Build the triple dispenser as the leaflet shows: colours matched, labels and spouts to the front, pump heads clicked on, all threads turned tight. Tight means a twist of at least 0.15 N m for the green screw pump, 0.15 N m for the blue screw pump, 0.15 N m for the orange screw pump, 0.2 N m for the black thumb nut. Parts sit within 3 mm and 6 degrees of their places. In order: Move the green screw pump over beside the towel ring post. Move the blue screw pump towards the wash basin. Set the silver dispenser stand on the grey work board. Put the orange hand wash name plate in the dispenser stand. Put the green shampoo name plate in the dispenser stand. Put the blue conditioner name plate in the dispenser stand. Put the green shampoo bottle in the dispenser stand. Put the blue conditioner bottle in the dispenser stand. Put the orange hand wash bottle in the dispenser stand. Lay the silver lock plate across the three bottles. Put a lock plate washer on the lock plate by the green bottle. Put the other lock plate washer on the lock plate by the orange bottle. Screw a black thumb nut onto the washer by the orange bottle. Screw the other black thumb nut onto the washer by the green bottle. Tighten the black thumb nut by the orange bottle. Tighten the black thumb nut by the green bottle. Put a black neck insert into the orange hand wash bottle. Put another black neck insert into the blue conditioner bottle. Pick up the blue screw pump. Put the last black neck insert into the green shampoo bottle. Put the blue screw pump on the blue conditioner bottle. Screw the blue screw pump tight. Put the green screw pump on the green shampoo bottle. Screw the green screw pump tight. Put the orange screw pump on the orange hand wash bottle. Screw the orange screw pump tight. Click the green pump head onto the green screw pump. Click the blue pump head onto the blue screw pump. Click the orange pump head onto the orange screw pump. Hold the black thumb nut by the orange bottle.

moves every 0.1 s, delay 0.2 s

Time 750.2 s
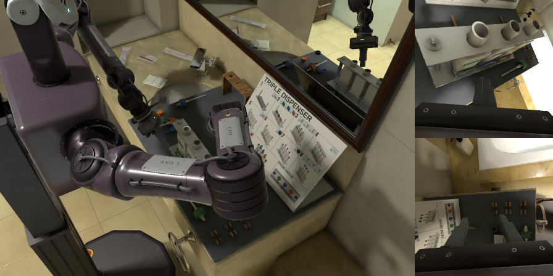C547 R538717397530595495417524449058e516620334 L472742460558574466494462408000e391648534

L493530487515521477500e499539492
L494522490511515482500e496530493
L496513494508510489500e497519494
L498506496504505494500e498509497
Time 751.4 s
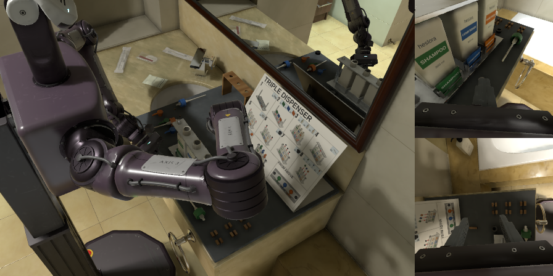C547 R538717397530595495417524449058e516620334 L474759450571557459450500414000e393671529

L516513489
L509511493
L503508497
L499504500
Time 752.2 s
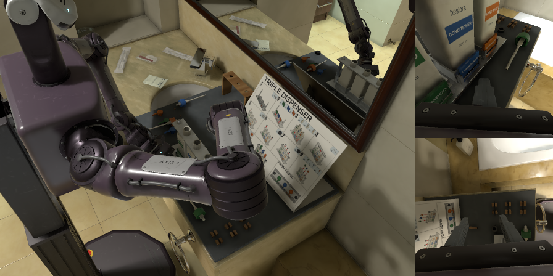C547 R538717397530595495417524449058e516620334 L482766445571557459450500413000e401680525

L480502510
L481502510
L484502507
L491503504
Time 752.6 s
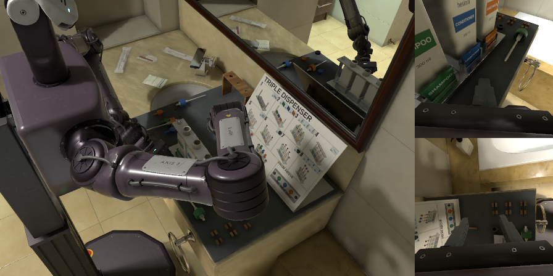C547 R538717397530595495417524449058e516620334 L476766448571556458450500414000e396678526

hold
L499498500
L498494500
L499494500
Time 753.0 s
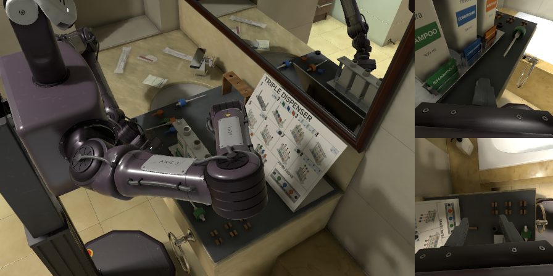C547 R538717397530595495417524449058e516620334 L473766450571557459450500413000e393676527

L499497500
hold
hold
hold
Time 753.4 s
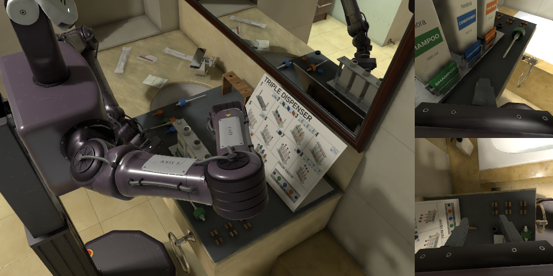C547 R538717397530595495417524449058e516620334 L473764450571557459450500413000e392675527

hold
hold
hold
L500500500
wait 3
R491497506500500501476 L499488502501500501500
R481494514500500502500 L498476507502500503500
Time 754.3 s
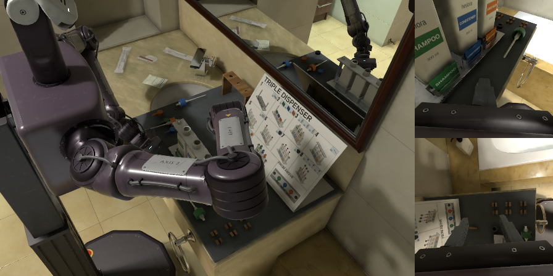C547 R538717397530595495417524449058e516620334 L473764450571557459450500413000e392675527

R469490524501500504500 L498465519506499506500
R460487532501500505500e504486533 L498457530510498509500
R456486536501500506500e499476542 L498452534511498511500
R455487536501500506500e496477543 L497451535511498512500
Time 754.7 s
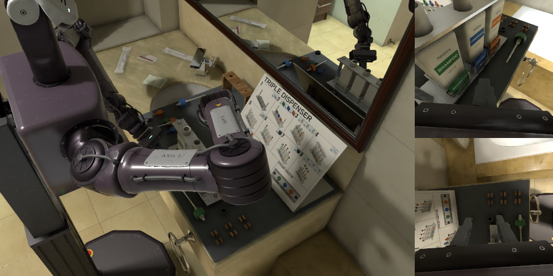C547 R528714405526596496416521450039e518618340 L473752456567565464451502413000e387667530

R455493536501500506500e498488543 L497451536512498513500
R455503535501500506500e501498545 L497453537513498513500
R458516533502500506500e502508546 L498459544515497515500
R462527531502500506500e502516546 L497465551517496517500
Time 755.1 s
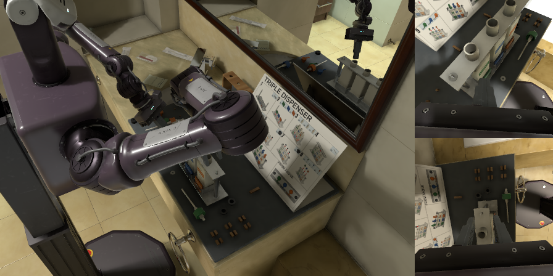C547 R508710421518598497415514450034e517609358 L472731472555580478452509413000e377652531

R467536528501500505500 L496475558519496519500
R469541524501500504500 L495484562521495520500e542478504
R470543522501500504500e500538538 L495492557520495519500e543474502
R471544522502500504500 L496497549517496517500e539472498
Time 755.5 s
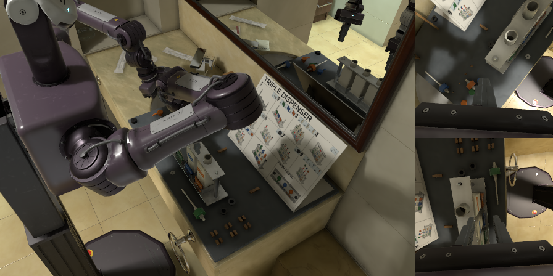C547 R492723435510599497414508450034e518615380 L470718496534594504453520414000e384643533

R471544522502500504500 L497498535513498512500e530476496
R471542522502500503500 L498498521509499507500e520482496
R472539521501500503500 L498499510505499504500e512491498
R476535518501500503500 Le507497499
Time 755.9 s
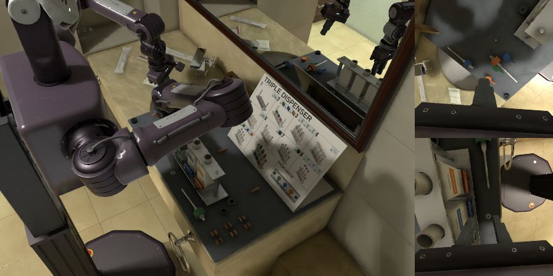C547 R479743446504600499413503450034e516632397 L469717515513596526452529418000e399632533

R483525513
R490515507501500501500
R496506502
R499501499
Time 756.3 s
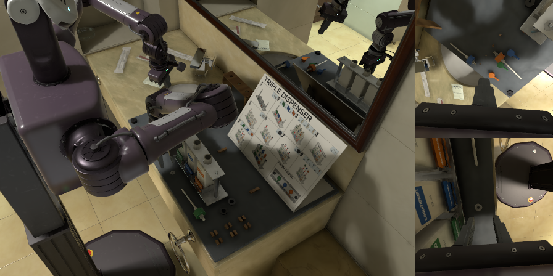C547 R470757453501600499413501451034e510644408 L469717517511595529451530418000e402630532

hold
hold
hold
hold
L499499498
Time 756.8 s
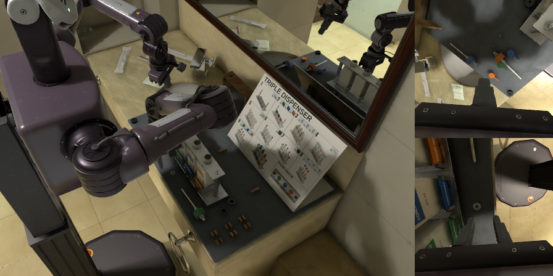C547 R469758454500600500413500451034e509646408 L469717517510595529451530418000e402630532

hold
hold
L500499498
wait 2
R500493499500502500500
R501487499500506500500
R503488497500521500500
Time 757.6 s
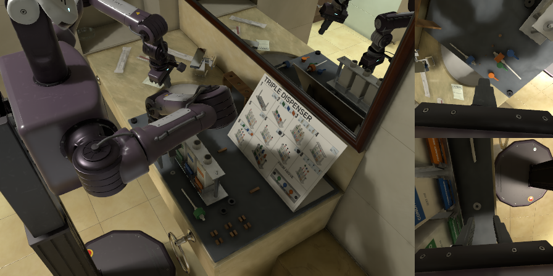C547 R469757454500600500413500451034e509646408 L469717517510595529451530418000e402630532

R505492496500537500500
R507496495500545500500e509512487
R508499495501547500500e508513487
R507503496501543500500e506514489
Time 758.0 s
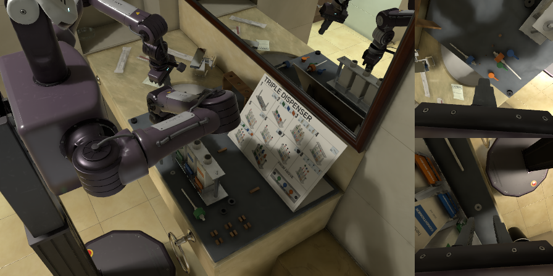C547 R471753453500600500401500489035e512646405 L469717517511595529451530418000e402630532

R505507496500536500500e503514493
R503510497500522500500e500511498
R501511498500508500500
R500507499
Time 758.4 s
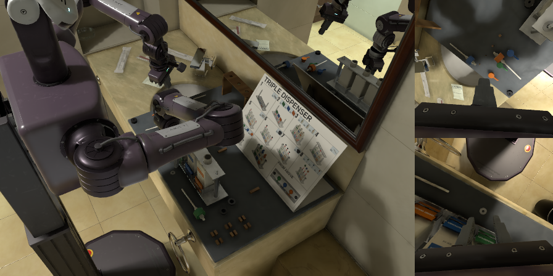C547 R474755452500600500412500547034e515652400 L469717517510595529451530418000e402630532

R499502499
hold
hold
R500506499
R501514500
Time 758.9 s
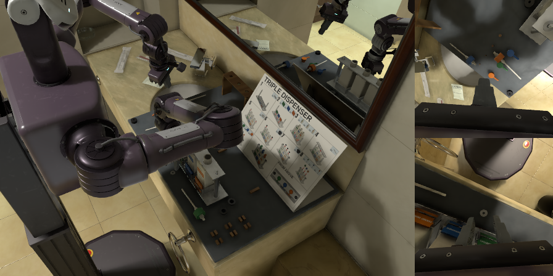C547 R474758451500600500414500550034e514654400 L469717517511595529451530418000e402630532

R501519500
R500520499
R500517499
R499512499
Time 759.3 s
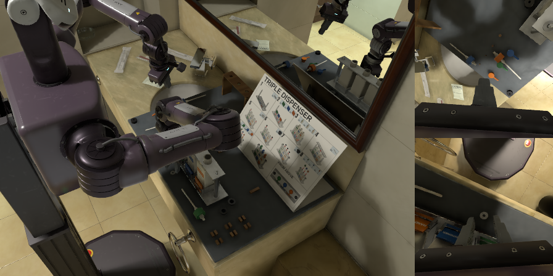C547 R474763452500600500413500550034e513658401 L469717517510595529451530418000e402630532

R499505499
hold
hold
hold
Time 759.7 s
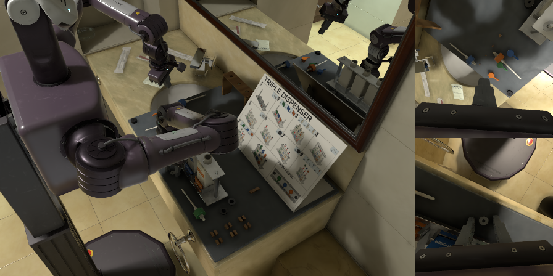C547 R474768452500600500413500550034e512661401 L469717517511595529451530418000e402630532

R500501498500500500466
hold
hold
hold
R500501499
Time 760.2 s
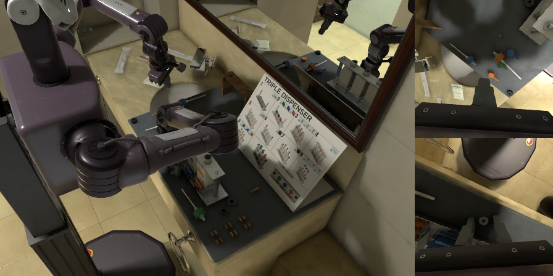C547 R474768452500600500413500550034e512661401 L469717517510595529451530418000e402630532

hold
R499499499
R499490499 L499499499
R499476499e504485499
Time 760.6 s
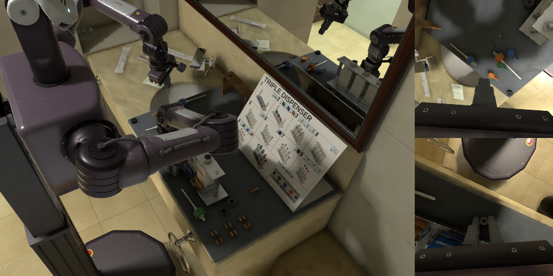C547 R474768452500600500413500550016e512661401 L469717517510595529451530418000e402630532

R500460499e506475498
R500448498e508471494
R500442498e506469495
R501441497499499500500e505464493
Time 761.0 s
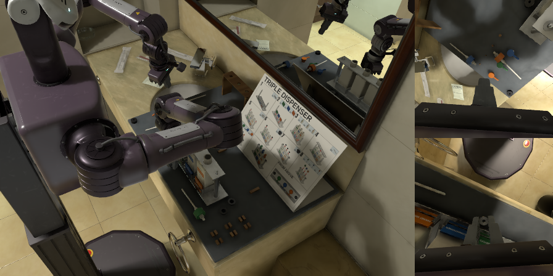C547 R474755452500600500413500550016e514655400 L469717517510595529451530418000e402630532

R508443493499493500500e504452489
R518447486500486500500e503442479
R531460477500477500500e507451464
R541476469500469501500e509471455
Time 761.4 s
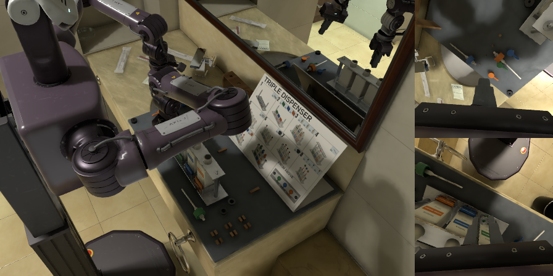C547 R477730450500600500410500543016e517637396 L469717517511595529451530418000e402630532

R547487466499465501500e509481452
R549493465500463500500
R546495467500464499500
R542497470500467499500
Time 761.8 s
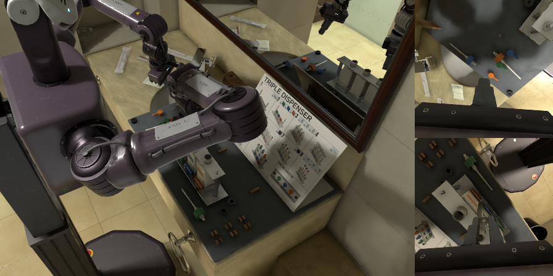C547 R496720437499600500400499497016e520621377 L469717517510595529451530418000e402630532

R532503476500474499500
R521511484500483500500
R511515492500491500500
R503516497
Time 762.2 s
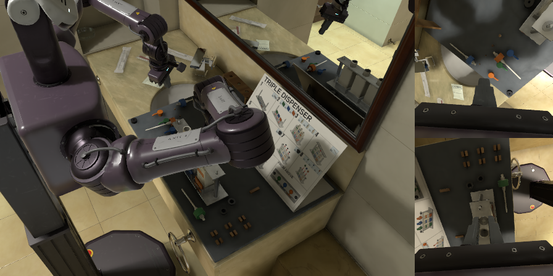C547 R512721425500600501411500454016e521619359 L469717517511595529451530418000e401630532

R499509500500500499500
hold
R499499499
hold
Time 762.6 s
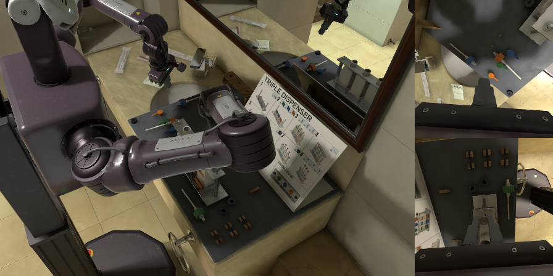C547 R514726424500600500413500450016e522622359 L469717517510595529451530418000e402630532

hold
hold
R499502499
R499504500
R500505500
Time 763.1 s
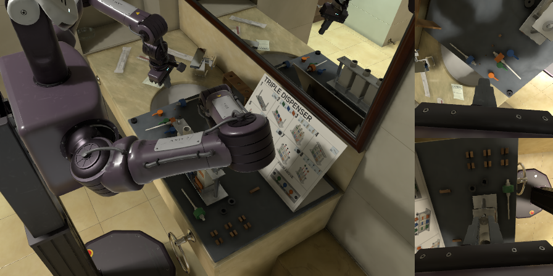C547 R514726424500600500413500450016e522622359 L469717517510595529451530418000e402630532

R500506499
R499507499
R499506499
R499503499
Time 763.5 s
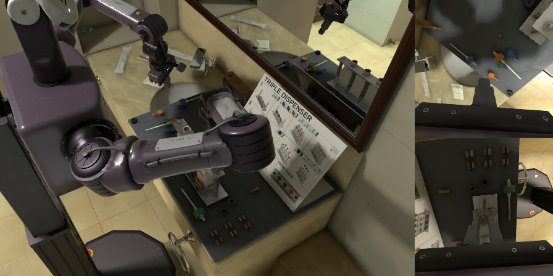C547 R514728424500600500413500450016e523624360 L469717517510595529451530418000e402630532

hold
hold
R499504499
R499508499500500500510
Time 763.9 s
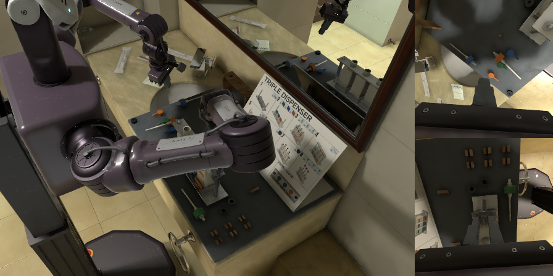C547 R514730424500600500413500450016e523625360 L469717517510595529451530418000e402630532

hold
R500501499
hold
hold
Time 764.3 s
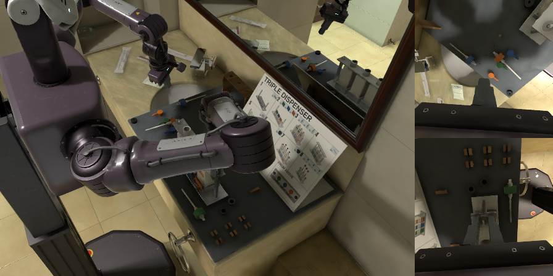C547 R514733425500600500413500450016e523626361 L469717517510595529451530418000e402630532

hold
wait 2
R500489497 L506499492497495500540e513494497
R504479493500500499500 L513500485494488500540e525486493
R515478479499500496500 L524502474491480501540e542481487
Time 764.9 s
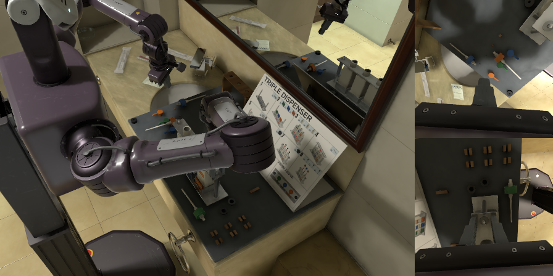C547 R514732424500600500413500450026e523626361 L469717516510595528452530417000e402630532

R525482464499500493500 L533505464488472502540e553481481
R533486454499500491500 L536513460488468503540e556494479
R537489449498500490500 L535523462489469504534
R537490449498500490500 L530534467491473505500
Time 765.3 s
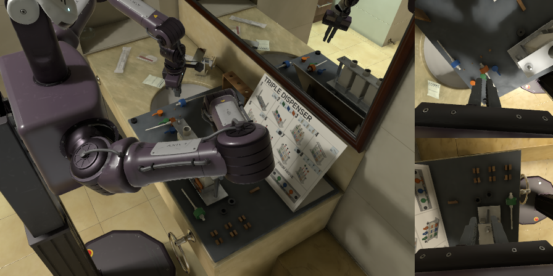C547 R522723414508600499414506450026e521621351 L481719505500599515484515402015e418622527

R535490451498500490500 L525542473493477505500
R532491454498500491500 L521546476494479504500
R529491458498500491500e484519464 L519547478495481504500
R521493469498500493500e488515475 L517543481496483504500
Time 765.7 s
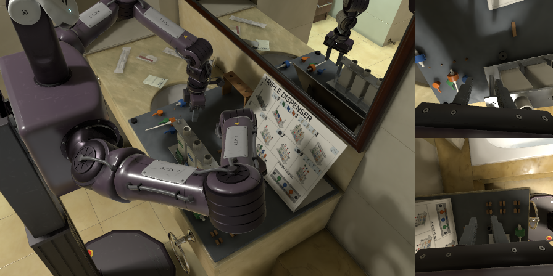C547 R541719389523597497416519450026e513624324 L496738489488599499527502404041e443636516

R513496481498500496500 L516538483497485504500
R506497492 L511527489498490503500
L505516494498494502500
L501506498
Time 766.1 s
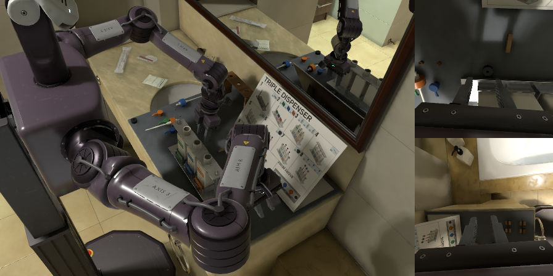C547 R548717379530595495417523449026e508628316 L502754481482598491547500411041e451647508

hold
L498499500
hold
hold
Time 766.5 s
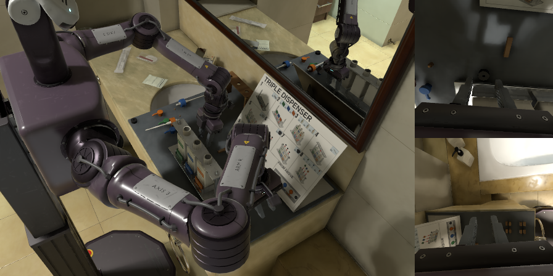C547 R548717379530595494417523449026e508628316 L504756481481598489550500413041e453651505

hold
R498499501 L498500501
R498499502 L498500502
hold
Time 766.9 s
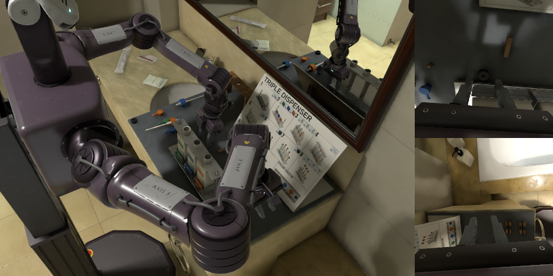C547 R548717379530595494417523449026e508628316 L504756481482598489549500413041e453651505

L498499501
hold
hold
L497506499
L495514498
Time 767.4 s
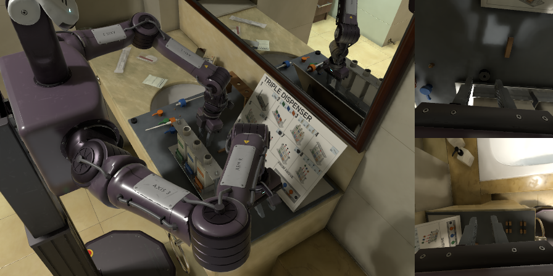C547 R548717380530595494417523449026e509628316 L503756481482598489549500413041e453651505

L494519497
L494520497
L495518498501499499500
L496512499
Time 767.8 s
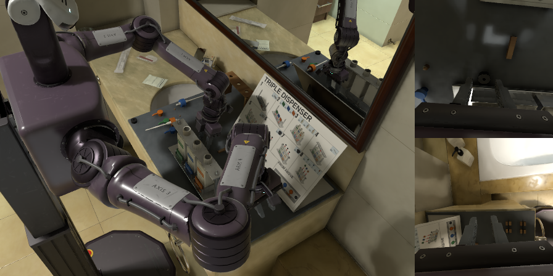C547 R548717380530595494417523449026e509628316 L502762480482598489550500413041e453654505

L497505500
hold
L499500500
hold
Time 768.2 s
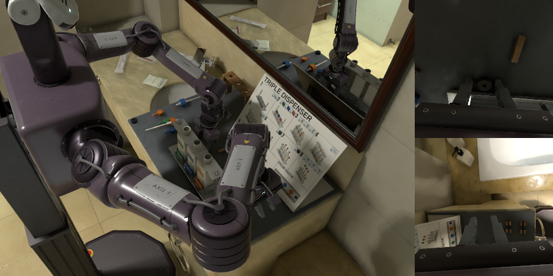C547 R548717380530595494417523449026e509628316 L501768480482598490550500414041e453658504

L499500500500500500460
hold
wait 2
L498500501500500500500
hold
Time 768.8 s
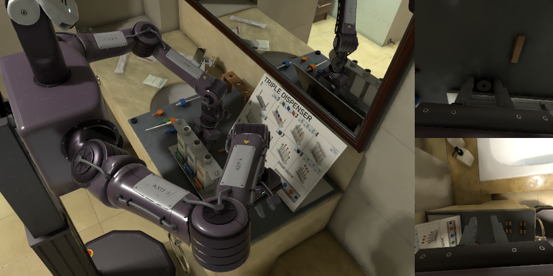C547 R548717380530595494417523449026e509628316 L501768479482598490550500413031e454658504

L498498501
L498490500
L502479496500498500500
L511469487500490499500
